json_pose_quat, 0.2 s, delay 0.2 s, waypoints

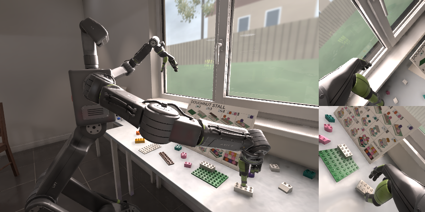R 516 -483 816, 0 0 -100, 75 66 0, 44, tips 15 17 124, 24 76 125, 6 76 125, -10 41 65, -22 38 59. L 542 234 1216, 0 0 -100, -100 0 0, 96, tips 15 12 123, 21 -106 124, 4 -106 125, -13 -107 122, -28 -104 102. Base. Camera 31 -883 1234, 35 91 -22, 93 -36 -3
{"right": {"position": [0.516, -0.483, 0.816], "rotation": [0.001, -0.411, -0.911, 0.001], "gripper": 0.044, "thumb": [0.015, 0.017, 0.124], "index": [0.024, 0.076, 0.125], "middle": [0.006, 0.076, 0.125], "ring": [-0.010, 0.041, 0.065], "little": [-0.022, 0.038, 0.059]}, "left": {"position": [0.542, 0.234, 1.216], "rotation": [0.001, 0.708, -0.707, -0.001], "gripper": 0.096, "thumb": [0.015, 0.012, 0.123], "index": [0.021, -0.106, 0.124], "middle": [0.004, -0.106, 0.125], "ring": [-0.013, -0.107, 0.122], "little": [-0.028, -0.104, 0.102]}, "base": [0.000, 0.000, 0.000]}

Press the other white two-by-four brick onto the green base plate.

{"right": {"position": [0.516, -0.487, 0.807], "rotation": [-0.001, -0.409, -0.913, 0.005], "gripper": 0.043, "middle": [0.007, 0.076, 0.125], "ring": [-0.010, 0.040, 0.066], "little": [-0.021, 0.038, 0.059]}, "left": {"position": [0.541, 0.235, 1.217], "rotation": [0.001, 0.708, -0.707, 0.000]}}
